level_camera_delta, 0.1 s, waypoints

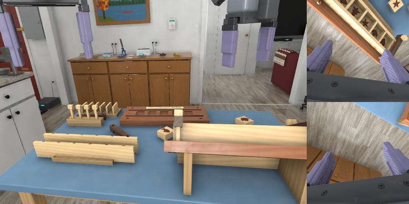R -164 37 324, 0 100 0, 89 0 46, 94. L 204 78 436, 1 100 0, 91 -1 41, 94. Base. Camera 1263, -2 37 93, 100 5 0

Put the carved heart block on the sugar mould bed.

R500500500 L523501512500510499500 B500500500
